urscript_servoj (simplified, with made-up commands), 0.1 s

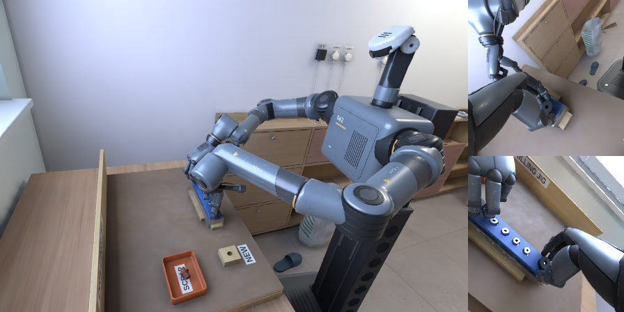R joints 42 61 -53 115 43 -62 47, 597 -150 101, 0 0 -100, 95 30 0, 32, tips 17 22 123, 26 70 124, 6 69 124, -14 42 57. L joints 68 45 -65 87 111 -68 -58, 565 35 100, -1 2 -100, 27 96 1, 30, tips 17 -23 123, 26 -70 124, 6 -70 124, -13 -42 58. Torso joints 693. Base. Camera 711 678 637, -25 -85 -46, -97 22 12
right: servoj([0.7415, 1.0581, -0.9219, 2.0007, 0.7587, -1.0736, 0.8161])
right: rq_move(171)
right: set_thumb([0.017, 0.022, 0.123])
right: set_index([0.026, 0.070, 0.124])
right: set_middle([0.006, 0.069, 0.124])
right: set_ring([-0.014, 0.042, 0.057])
left: servoj([1.1914, 0.7904, -1.1319, 1.5203, 1.9315, -1.1914, -1.0101])
left: rq_move(175)
left: set_thumb([0.017, -0.023, 0.123])
left: set_index([0.026, -0.070, 0.124])
left: set_middle([0.006, -0.070, 0.124])
left: set_ring([-0.013, -0.042, 0.058])
set_torso([0.693])
set_base([0.000, 0.000, 0.0000])

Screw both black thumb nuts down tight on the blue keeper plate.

right: servoj([0.8181, 1.1351, -0.9500, 1.9361, 1.1553, -0.8713, 0.2585])
right: rq_move(169)
right: set_index([0.025, 0.070, 0.124])
right: set_middle([0.006, 0.071, 0.124])
right: set_ring([-0.014, 0.040, 0.064])
left: servoj([1.1653, 0.9267, -1.1988, 1.7461, 1.7327, -0.9110, -0.5150])
left: rq_move(172)
left: set_index([0.026, -0.071, 0.124])
left: set_middle([0.006, -0.071, 0.124])
left: set_ring([-0.013, -0.041, 0.063])
set_base([0.000, 0.000, 0.0004])
